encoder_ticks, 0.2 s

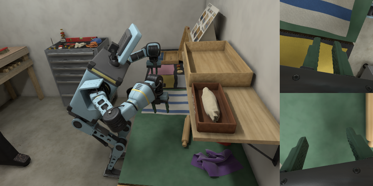R joints 133 60 -76 115 95 -102 -26, 491 -297 141, 15 -1 -99, 98 -15 15, 67. L joints 134 37 -71 119 107 -108 -7, 419 147 165, 1 1 -100, -100 4 -1, 22. Torso joints 265. Base. Camera 541 -1221 833, -16 84 -52, 99 13 -8
3563,2731,1180,3357,3124,887,1751,67,3569,2472,1244,3396,3271,816,1965,22,265,0,0,2048

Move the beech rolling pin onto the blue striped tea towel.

3532,2742,1165,3357,3055,944,1729,62,3586,2505,1194,3433,3270,862,1961,22,266,0,0,2048
